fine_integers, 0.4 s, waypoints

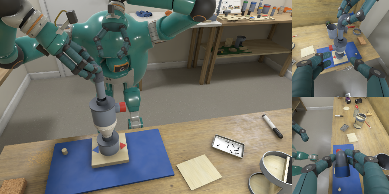R 568 -37 365, -4 68 -74, 100 7 1, 21, tips 0 -19 145, 12 19 146, -12 20 147. L 427 6 344, 71 -18 -68, -24 -97 0, 46, tips 0 32 146, 12 -31 147, -12 -30 146. Base. Camera 1040 42 612, -79 11 -60, 13 99 1
56772,-3653,36464,-17180,-18444,-6775,2096,0,-1872,14513,1152,1860,14650,-1151,2007,14657,42665,564,34377,27712,-3354,12159,4593,0,3234,14588,1152,-3106,14698,-1152,-3032,14610,0,0,0

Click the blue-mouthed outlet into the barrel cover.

56565,-3703,35895,-17601,-18359,-6902,617,0,-881,14211,1151,1091,14425,-1151,1140,14418,42665,558,34376,27715,-3354,12162,4599,0,3229,14594,1152,-3167,14689,-1151,-3068,14617,3,-2,0
